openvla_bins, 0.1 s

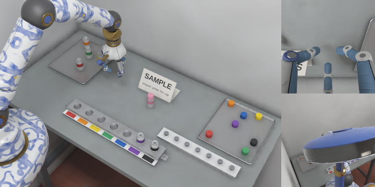R -99 -97 1522, 3 66 75, -44 -67 60, 41, tips 0 -28 146, 25 14 146, -25 14 146. Base. Camera 1134, 0 -69 -72

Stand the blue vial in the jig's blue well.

123 116 141 129 128 128 74 128 128 128 128 128 128 128 128 128 128 128 128
